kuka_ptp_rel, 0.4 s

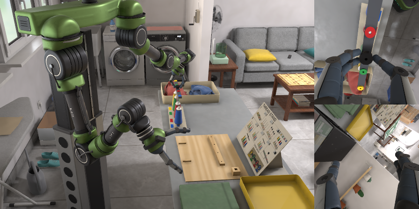R joints 6 5 138 4 -106 -76, 540 -168 1293, 62 61 -50, -20 74 65, 126, tips 0 -75 146, 12 74 147, -12 74 147. L joints 87 49 37 -33 -110 -57, 54 830 1067, 0 0 -100, -81 -58 0, 26, tips 0 22 145, 12 -21 147, -12 -21 147. Torso joints 825. Base. Camera 904 -1007 1932, -43 78 -45, 88 48 0

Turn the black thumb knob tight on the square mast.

R: PTP_REL {A1 0.06, A2 0.00, A3 -0.02, A4 0.05, A5 0.01, A6 -0.03}
L: PTP_REL {A1 -1.34, A2 -10.25, A3 18.86, A4 -7.53, A5 13.33, A6 -32.68}
L: GRIP(6.1)
L: SET_thumb({thumb_x 0.0, thumb_y -28.5, thumb_z -12.2})
L: SET_index({index_x 0.0, index_y 23.9, index_z -8.7})
L: SET_middle({middle_x 0.0, middle_y 22.7, middle_z -8.2})
